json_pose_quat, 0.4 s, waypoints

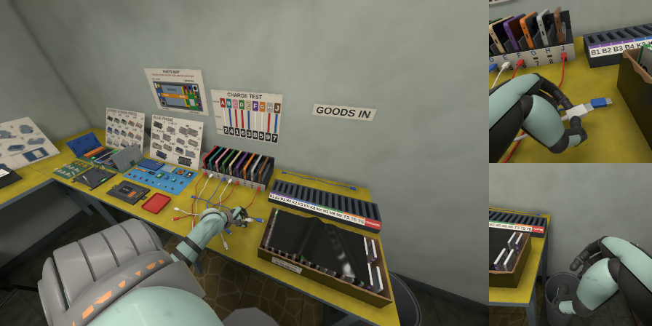R 381 -285 1014, 2 57 -82, 100 -3 0, 14, tips 14 21 91, 14 58 92, 6 37 62. L 368 345 835, 36 -45 -82, -78 -63 0, 5, tips 15 -26 90, 15 -51 91, 6 -37 53. Base. Head 43 35. Camera 83 60 1461, 56 56 -61, 69 -73 -4
{"right": {"position": [0.381, -0.285, 1.014], "rotation": [0.207, -0.686, -0.664, -0.215], "gripper": 0.014, "thumb": [0.014, 0.021, 0.091], "index": [0.014, 0.058, 0.092], "middle": [0.006, 0.037, 0.062]}, "left": {"position": [0.368, 0.345, 0.835], "rotation": [0.129, 0.861, -0.410, 0.272], "gripper": 0.005, "thumb": [0.015, -0.026, 0.090], "index": [0.015, -0.051, 0.091], "middle": [0.006, -0.037, 0.053]}, "base": [0.000, 0.000, 0.000], "head": [0.758, 0.618]}

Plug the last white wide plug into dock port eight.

{"left": {"position": [0.371, 0.348, 0.838], "rotation": [0.126, 0.865, -0.399, 0.276], "gripper": 0.000, "thumb": [0.015, -0.034, 0.087], "index": [0.016, -0.043, 0.087]}}
